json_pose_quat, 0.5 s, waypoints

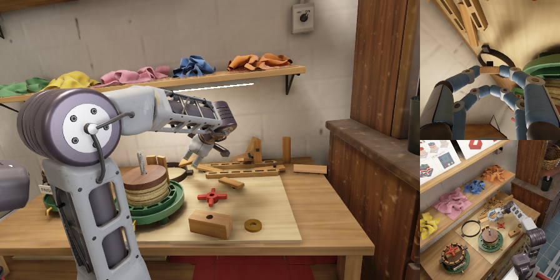R 739 -58 148, 62 48 -63, -79 36 -50, 26, tips 19 -21 146, 18 21 146, -18 6 141, -18 -6 141. Base. Camera -54 -240 458, 94 14 -31, 11 -99 -11
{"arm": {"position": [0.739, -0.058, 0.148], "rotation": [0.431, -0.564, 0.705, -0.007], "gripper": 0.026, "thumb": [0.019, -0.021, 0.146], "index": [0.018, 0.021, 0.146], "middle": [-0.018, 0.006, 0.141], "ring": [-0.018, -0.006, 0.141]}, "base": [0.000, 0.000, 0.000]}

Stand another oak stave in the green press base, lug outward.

{"arm": {"position": [0.741, 0.011, 0.192], "rotation": [0.324, -0.826, 0.421, -0.188], "gripper": 0.011, "thumb": [0.019, -0.004, 0.139], "index": [0.018, -0.002, 0.137], "middle": [-0.018, -0.003, 0.137], "ring": [-0.018, 0.002, 0.137]}}
